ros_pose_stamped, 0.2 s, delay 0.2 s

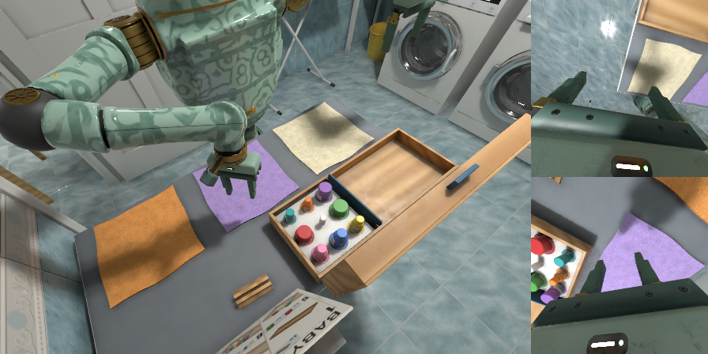R 436 -191 906, 9 -8 -99, -74 -68 -2, 52. L 387 386 1072, 0 0 -100, 0 -100 0, 110. Base. Camera 771 -288 1422, -52 27 -81, 56 83 -8
right_pose: {position: {x: 0.4363, y: -0.1912, z: 0.9056}, orientation: {x: 0.914, y: -0.402, z: 0.058, w: 0.016}}
right_gripper: {position: 0.0522}
left_pose: {position: {x: 0.3866, y: 0.3855, z: 1.0719}, orientation: {x: 1.000, y: 0.001, z: -0.001, w: 0.000}}
left_gripper: {position: 0.1100}
base: {forward: 0.0000, left: 0.0000, turn_left: 0.000}

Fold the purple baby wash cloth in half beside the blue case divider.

right_pose: {position: {x: 0.4020, y: -0.2099, z: 0.8984}, orientation: {x: 0.847, y: -0.530, z: 0.034, w: 0.010}}
right_gripper: {position: 0.0563}
left_pose: {position: {x: 0.3866, y: 0.3858, z: 1.0718}, orientation: {x: 1.000, y: 0.000, z: -0.001, w: 0.000}}
base: {forward: 0.0000, left: 0.0001, turn_left: 0.000}
